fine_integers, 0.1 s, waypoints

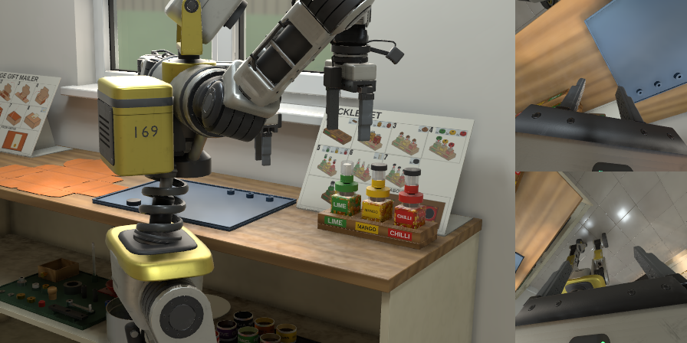R 279 -197 1180, 0 0 -100, 0 -100 0, 110. L 329 328 1015, 1 0 -100, 12 99 0, 55. Base. Camera -405 -1454 1427, 37 90 -23, 93 -37 1
27926,-19669,117954,-31387,29,-7,11000,32858,32828,101499,1942,31273,-2,5476,0,0,0

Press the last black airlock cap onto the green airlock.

27863,-19737,117964,-31397,28,-23,11000,24146,40644,99499,-7,31418,-9,5476,-7,-1,-1
